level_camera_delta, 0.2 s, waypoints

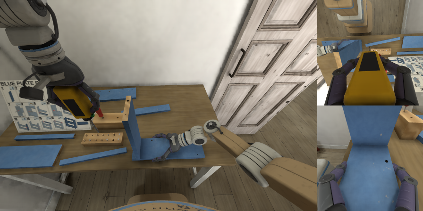R -20 647 278, -85 53 -2, -3 0 100, 103, tips 0 -61 146, 0 58 146. L -211 273 228, 0 100 -3, -100 0 -4, 35, tips 0 26 145, 0 -26 146. Base. Camera 674, 0 75 66, 100 0 0

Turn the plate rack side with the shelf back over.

R501500500500500500485t500546496i500436484 L500499500500500500485t500463481i500552469 B500500500
